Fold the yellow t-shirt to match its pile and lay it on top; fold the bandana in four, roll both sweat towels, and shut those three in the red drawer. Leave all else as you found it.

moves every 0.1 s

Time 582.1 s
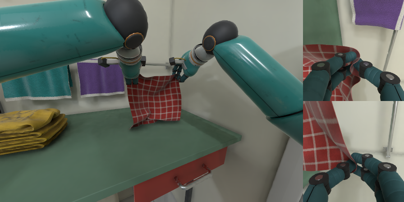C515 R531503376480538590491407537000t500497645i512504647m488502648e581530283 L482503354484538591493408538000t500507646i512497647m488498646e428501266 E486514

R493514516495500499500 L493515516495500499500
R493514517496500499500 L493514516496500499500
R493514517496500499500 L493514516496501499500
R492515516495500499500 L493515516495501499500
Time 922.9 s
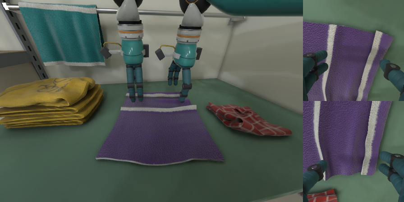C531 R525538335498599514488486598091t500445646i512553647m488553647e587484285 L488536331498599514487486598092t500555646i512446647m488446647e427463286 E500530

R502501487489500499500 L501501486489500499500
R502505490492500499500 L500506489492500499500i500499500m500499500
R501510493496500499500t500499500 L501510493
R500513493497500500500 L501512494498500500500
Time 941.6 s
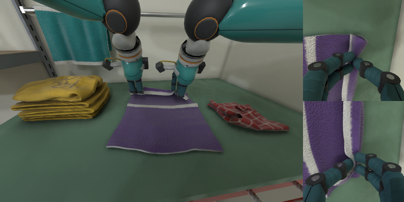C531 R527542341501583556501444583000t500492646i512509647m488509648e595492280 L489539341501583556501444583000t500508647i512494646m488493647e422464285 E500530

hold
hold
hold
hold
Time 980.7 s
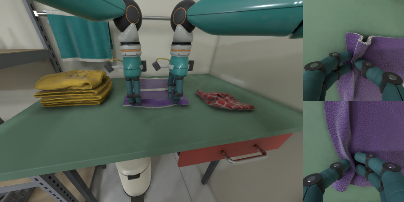C531 R524548336500600500495500600007t500486646i512510648m488509647e579489286 L487547332500600500495500600005t500511646i512488648m488489647e430469287 E500530

Rm500496499 Lm500506499
Rt500506498i500494498m500496498 L499504501m500507499
R501502500t500510496i500491497m500493496 L499502501m500507499
R501496498t500513495i500489496m500491496 L499493500t500495498i500503499m500504498e500492500
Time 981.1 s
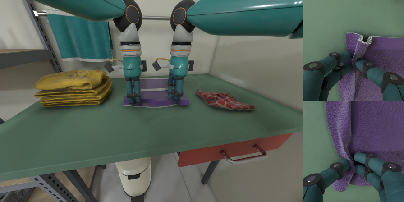C531 R524548336500600500495500600004t500487646i512508646m488508647e579489286 L487546332500600500495500600004t500512646i512488647m488492648e430469287 E500530

R501488497t500512495m500491496 L499482499t500491496i500507497m500507496e498485499
R501479496 L500474498t500488494i500509496m500509495
R501475494 L501474495t500489495
R501475494 L500475495
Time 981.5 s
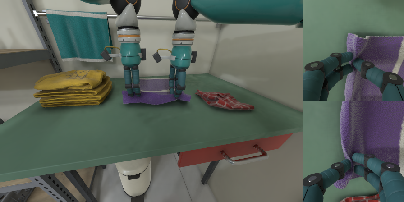C531 R524540334500600500495500600002t500488645i512506646m488507646e581486286 L487537331500600500495500600000t500509645i512492645m488493647e428463287 E500530

R500475494501500500500 L500475496500500500500
R500476493502500500500 L500475495501500500500
R501476492502500500500 L500475493502500500500
R501476491502500500500 L500476492502500501500e494482496
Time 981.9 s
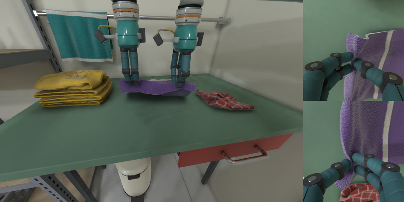C531 R524529331499600503495497600002t500488645i512506646m488507646e584481286 L487526328500600502495498600000t500509645i512492645m488493647e426457285 E500530

R501476491502500500500e507486501 L500476493502500500500e495481496
R501476491e506484500 L500476493502500500500
R501475491502500499500e506481500 L500475492
R501476491e507478499 L500475491501500500500
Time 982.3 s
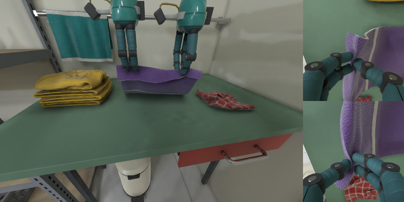C531 R525517328500600506495494600002t500488645i512506646m488507646e587474286 L487515325500600506495494600000t500509645i512492645m488493647e424449283 E500530

R501477490501500500500e506480499 L500476491502500500500
R501476490502500500500e506479498 L500475491502500500500
R501476490502500500500e507477497 L500476491502500501500
R501477490502500500500e506479497 L500476490502500501500
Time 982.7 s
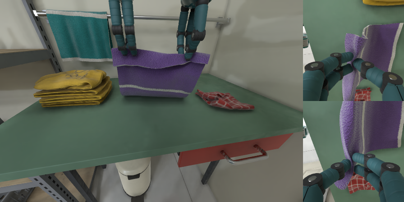C531 R525506323500600509495491599002t500488645i512506646m488507647e590465286 L487504321500600509495491599000t500509645i512492645m488493647e422442281 E500530

R501477489502500500500e506479496 L500476489503500500500
R501477488502500500500e506477495 L500476489503500500500
R501476488503500500500e506479494 L500476489502500500500
R501477488503500500500e505483495 L500477488502500500500
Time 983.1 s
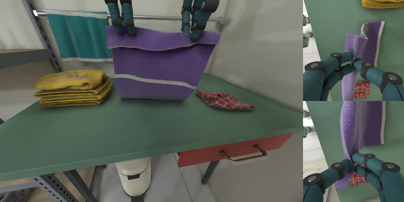C531 R525496318499599514495486599002t500488645i512506646m488507647e593455284 L487493316500599513495487599000t500509645i512492645m488493647e420436278 E500530

R501478488502500500500e504481494 L500477488503500500500
R501478487502500500500e505477493 L500478488503500501500
R501476487503500500500e504479492 L500476487503500500500
R502478487503500500500e503485494 L500478487502500500500
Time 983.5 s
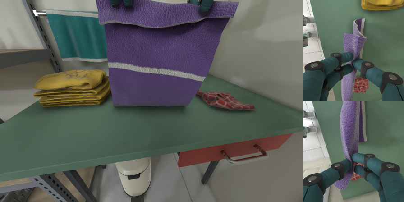C531 R525486313499598518495482598002t500488645i512506646m488507647e595447281 L488483311499598518495482598000t500509645i512492645m488493647e418430275 E500530

R501477487503500500500e503485494 L500475487503500500500i500506498
R501479487503500500500e503482493 L500478487503500501500
R501476487503500500500e503476489 L500476487503500501500
R501476487503500500500e502479489 L500476487503500500500
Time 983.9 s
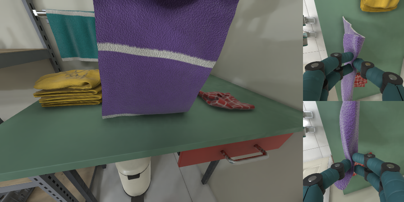C531 R526475307498597523495477597002t500488645i512506646m488507647e596438277 L488472305499597523495477597000t500509645i512492645m488493647e418424271 E500530

R501477487503500500500 L500476487503500500500
R501479487504500500500 L500478487504500500500
R502480488504500500500e502484491 L500480487504500500500
R501487492e502486492 L500487492
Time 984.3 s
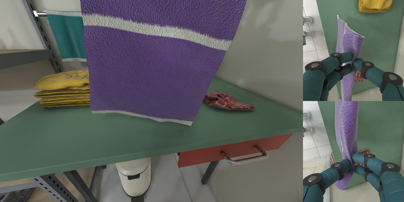C531 R526465302498596528495471596002t500488645i512506646m488507647e597431273 L488463299499596528495472596000t500509645i512492645m488493647e417419267 E500530

hold
hold
hold
hold
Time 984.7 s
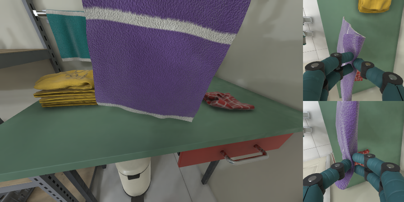C531 R526464301498596529495471596002t500488645i512506646m488507647e597430272 L488462299499596529495471596000t500509645i512492645m488493647e417418266 E500530

hold
hold
hold
hold
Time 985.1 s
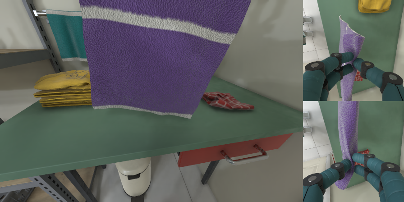C531 R526464301498596529495471596002t500488645i512506646m488507647e597430272 L488462299499596529495471596000t500509645i512492645m488493647e417418266 E500530

hold
hold
hold
hold
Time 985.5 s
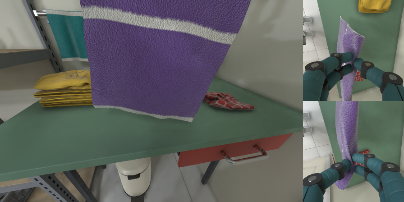C531 R526464301498596529495471596002t500488645i512506646m488507647e597430272 L488462299499596529495471596000t500509645i512492645m488493647e417418266 E500530

hold
hold
hold
hold
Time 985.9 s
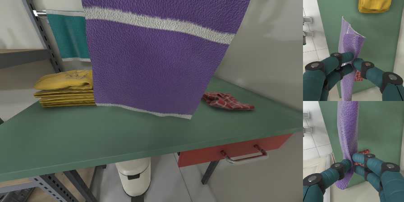C531 R526464301498596529495471596002t500488645i512506646m488507647e597430272 L488462299499596529495471596000t500509645i512492645m488493647e417418266 E500530

hold
hold
hold
hold
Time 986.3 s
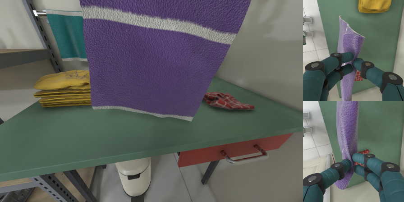C531 R526464301498596529495471596002t500488645i512506646m488507647e597430272 L488462299499596529495471596000t500509645i512492645m488493647e417418266 E500530

hold
hold
hold
hold
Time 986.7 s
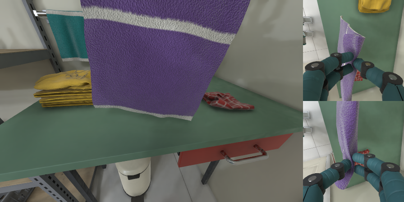C531 R526464301498596529495471596002t500488645i512506646m488507647e597430272 L488462299499596529495471596000t500509645i512492645m488493647e417418266 E500530

hold
hold
hold
hold
hold
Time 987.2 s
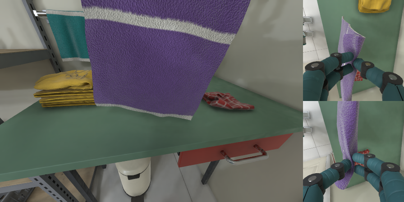C531 R526464301498596529495471596002t500488645i512506646m488507647e597430272 L488462299499596529495471596000t500509645i512492645m488493647e417418266 E500530

E500490
E500464
E500433
E500408
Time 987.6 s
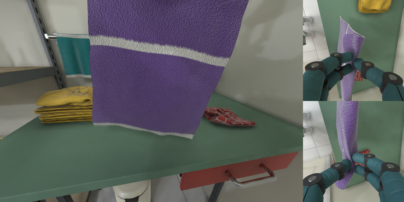C521 R526468300498596529495471596002t500488645i512506646m488507647e597434272 L488465298499596529495471596000t500509645i512492645m488493647e417422266 E500520

E500402
E500417
E500448
hold
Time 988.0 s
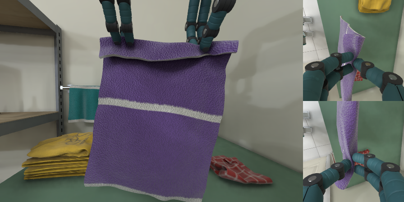C502 R526475301498596529495471596002t500488645i512506646m488507647e597441273 L488473299499596529495471596000t500509645i512492645m488493647e417429267 E500501

hold
hold
hold
hold
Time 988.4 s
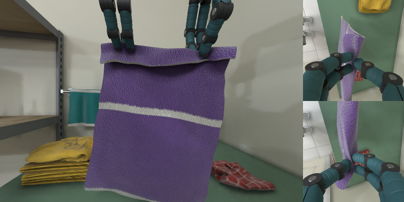C501 R526476302498596529495471596002t500488645i512506646m488507647e597441273 L488473300499596529495471596000t500509645i512492645m488493647e417430267 E500500

hold
E500503
E500521
E500550
E500576
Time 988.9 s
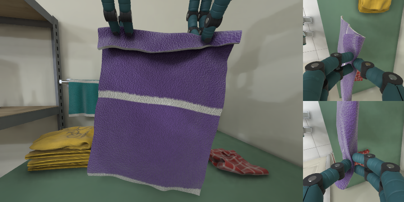C507 R526473301498596529495471596002t500488645i512506646m488507647e597439273 L488471299499596529495471596000t500509645i512492645m488493647e417427266 E500507

E500585
E500572
hold
hold
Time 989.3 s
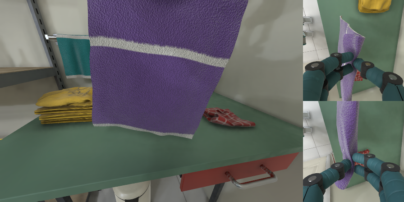C524 R526467300498596529495471596002t500488645i512506646m488507647e597432272 L488464298499596529495471596000t500509645i512492645m488493647e417421266 E500523

hold
hold
hold
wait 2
R501502501 L500504500
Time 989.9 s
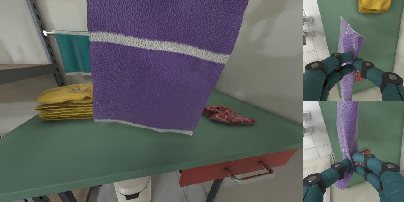C525 R526467300498596529495471596002t500488645i512506646m488507647e597432272 L488464298499596529495471596000t500509645i512492645m488493647e417421266 E500524

R501503501 L500508500
R500504501 L499510501
R500504500 L499511501
R500504500 L500511500
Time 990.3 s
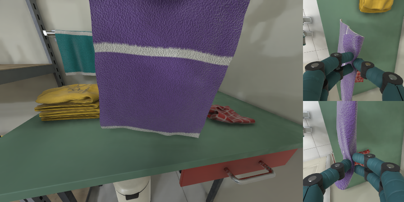C525 R526468300498596529495471596002t500488645i512507646m488507647e598433272 L488468298499596529495471596000t500509645i512492645m488493647e417422267 E500524

R501504501 L500511500
R501504501 L500511500
R500504500 L500510501
R500502500 L500506501
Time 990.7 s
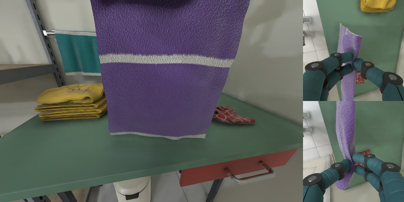C525 R526470300498596529495471596002t500488645i512507646m488507647e598433272 L488472299499596529495471596000t500509645i512492645m488494647e416424268 E500524

hold
hold
hold
hold
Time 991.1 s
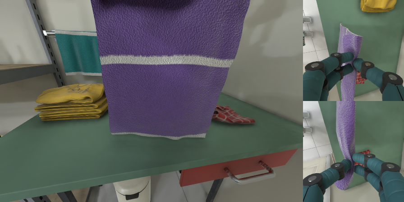C525 R526470301498596529495471596002t500488645i512507646m488507647e598433273 L488473299499596529495471596000t500509645i512492645m488494647e416424268 E500524

L499500500
hold
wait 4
R500505506 L500506506
R500510512 L499511512
